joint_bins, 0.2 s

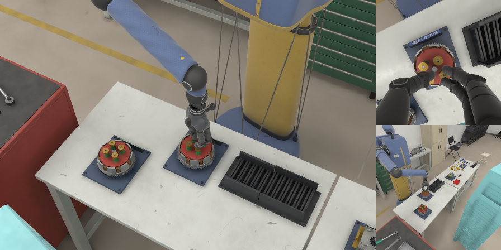R joints 87 8 -112 100 -69 -7 108, 632 115 142, 0 0 -100, 27 96 0, 13, tips 0 -19 177, 15 17 178, -15 17 178. Torso joints 899. Base. Camera 1534 888 1749, -46 -41 -79, -65 76 -3

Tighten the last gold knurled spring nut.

132 127 121 130 135 130 60 23 128 128 128 128 128 128 128 128 128 130 128 128 128
